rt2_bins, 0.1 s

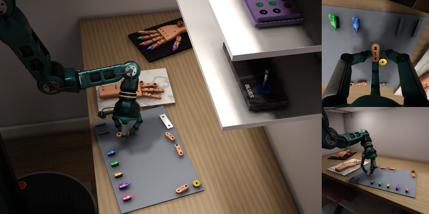R 412 -63 49, -6 -2 -100, 27 96 -3, 22, tips 0 -19 152, 17 10 152, -16 10 152. Base. Camera 336 -1238 1389, 12 69 -72, 99 -16 0

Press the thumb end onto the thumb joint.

0 128 130 138 127 126 128 243 128 128 128 128 128 128 128 128 128 128 128 128
